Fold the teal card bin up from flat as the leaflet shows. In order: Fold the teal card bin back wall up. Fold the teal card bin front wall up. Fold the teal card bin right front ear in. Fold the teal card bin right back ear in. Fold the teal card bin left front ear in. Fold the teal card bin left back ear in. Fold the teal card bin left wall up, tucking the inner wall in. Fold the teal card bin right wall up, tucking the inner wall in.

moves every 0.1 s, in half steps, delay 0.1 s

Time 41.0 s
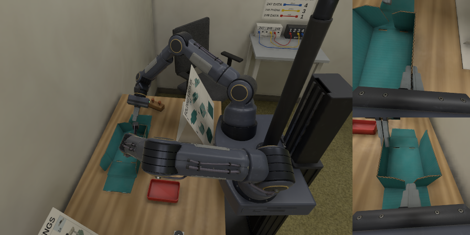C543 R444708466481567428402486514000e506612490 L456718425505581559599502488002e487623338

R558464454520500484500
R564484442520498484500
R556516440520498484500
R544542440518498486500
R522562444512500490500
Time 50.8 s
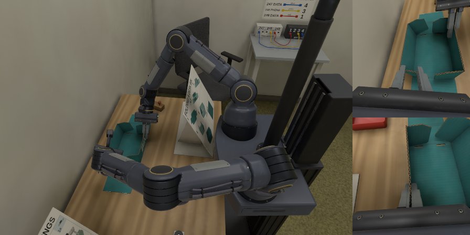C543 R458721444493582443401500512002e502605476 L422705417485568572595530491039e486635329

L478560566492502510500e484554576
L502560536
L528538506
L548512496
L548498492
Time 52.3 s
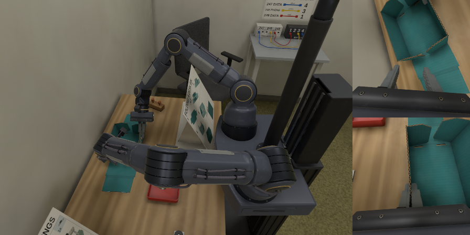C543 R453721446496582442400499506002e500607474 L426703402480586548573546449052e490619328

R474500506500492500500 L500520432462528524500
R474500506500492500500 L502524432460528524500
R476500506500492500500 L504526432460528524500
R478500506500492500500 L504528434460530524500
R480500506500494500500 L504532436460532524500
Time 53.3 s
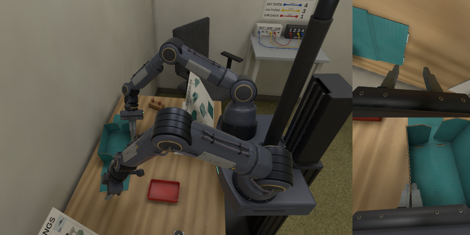C543 R442721449503582442400499494002e494616472 L426721367451587500512507401052e495605349

L504532478484514508500e498518574
L504534492e490526536
L502530498
L502520496
L502510498
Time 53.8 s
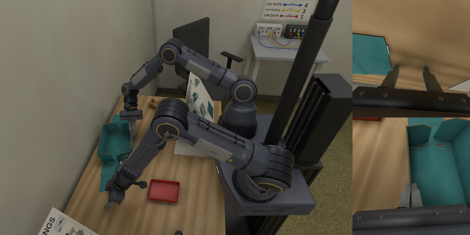C543 R442721449503582442400499494002e494616472 L427728364449586497506500400052e494609357

hold
hold
L500500504
L500498510e502502518
L500498514e500504512
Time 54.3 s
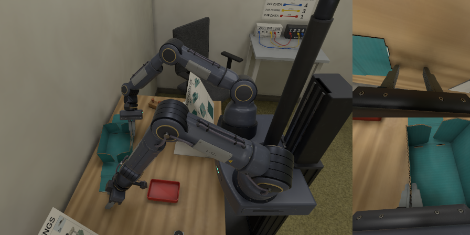C543 R442721449503582442400499494002e494617472 L426728365449586497506500400052e494609358

L500500512500498500500e498506500
L500500512
L500496512
L502486514
L504472514
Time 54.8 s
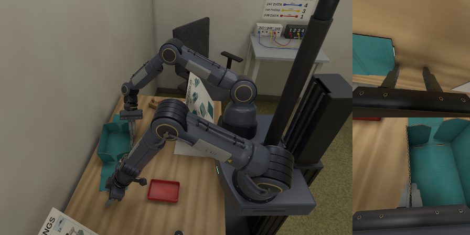C543 R441721449502582442400499494002e494617472 L426727367449586496507499400051e494609359

L504462516
L504460520
L502458524
L502464526
L504494506
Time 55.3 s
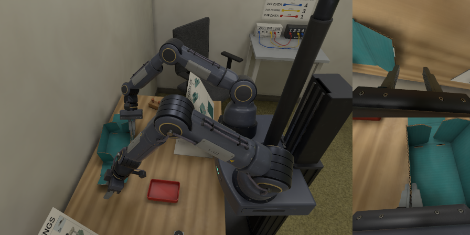C543 R442721450502582442400499495002e494617472 L426718370449586495508499400051e496604355

L504528482
L506548472
L504548478e484532512
L504528494e486524496
L502510504502500500500e492512488
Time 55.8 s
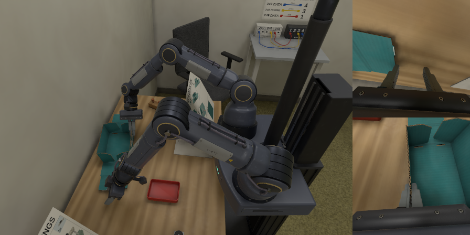C543 R441721449502582442400499494002e494617472 L426726367449586496507500400052e495607357

L502498510512500502500e494504478
L502496512524500502500
L502488516532502502500
L500480522538502502500
L500476532540502504500
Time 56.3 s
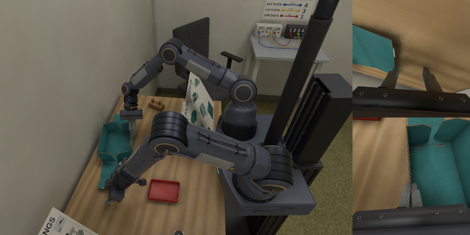C543 R442721449502582442400499495002e494616472 L425725369447584513507520402051e493609338

L500478544542502504500
L498482556542502504500
L498488566542502504500
L494494562540500504500
L494496558540500506500
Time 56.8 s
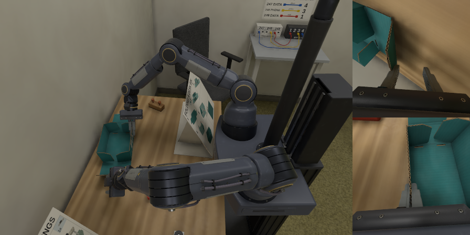C543 R441721449502582442400499495002e494616472 L424721381444572541507553416051e493626312

L496498564542500506500
L496500564542500504500
L494498564540500504500
L494494564536500506500e518634488
L496472558524498504500e508584504
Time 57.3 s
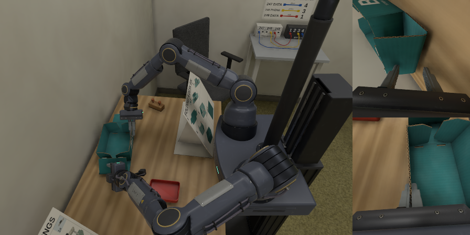C543 R441721449502582442400499495002e494616472 L422721396442553562505578437052e495651302

L498448552506500502500e488506522
L498444560486502500500e464440550
L500458568472500498500e450404582
L500478564464500498500e454394602
L500492554460500498500e464400614
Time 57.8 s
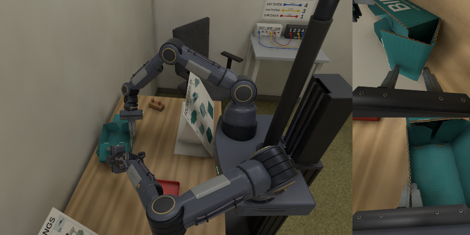C543 R441721449502582442400499495002e495616472 L421710413442560555505570429052e489645316

L500506532460500498500e478420604
L500516516460500498500
L502526504460500498500
L502528502460500498500
L502530500458500496500
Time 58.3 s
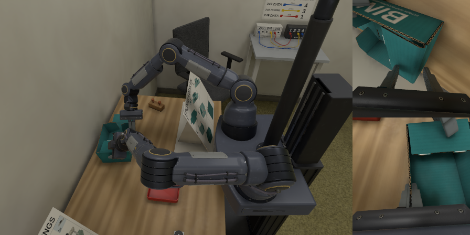C543 R441721449502582442400498495002e494616472 L421713418443575534505545411052e486632335

L502532502458500496500
L502530502458498496500
L504526500456498496500
L504520494456500496500
L504520490460500496500
